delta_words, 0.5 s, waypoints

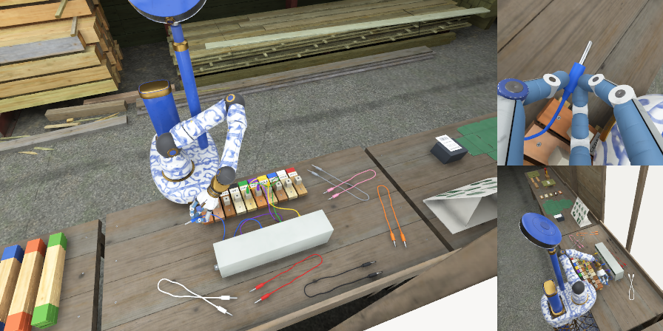R -253 967 524, -58 77 -27, -53 -10 84, 6, tips 0 -22 146, 7 1 148, -2 1 145. Base. Camera 1092, -2 77 64, 100 3 0

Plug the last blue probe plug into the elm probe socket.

R right 134 up 43 away 18 tipaway 9 ccw 28 tipleft 15 open 11t500519491i472487479m522488483 B500500500
